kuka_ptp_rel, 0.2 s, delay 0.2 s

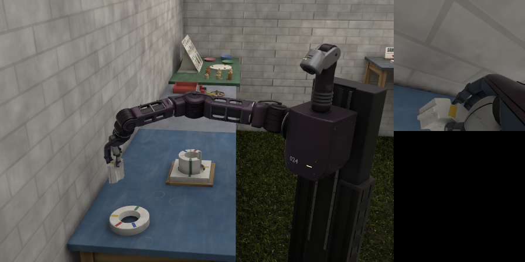R joints 102 57 -111 52 76 -75 72, 546 -528 136, -4 16 -99, 26 -95 -17, 21, tips 13 27 105, 20 61 105, 2 60 104, -8 34 55, -18 33 50. Torso joints 626. Base. Camera 1120 655 807, -59 -71 -39, -77 63 0

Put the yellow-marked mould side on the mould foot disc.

PTP_REL {A1 1.87, A2 -0.32, A3 -1.01, A4 -0.32, A5 0.64, A6 -0.99, A7 -0.71}
GRIP(5.8)
SET_torso({t1 -1.4})
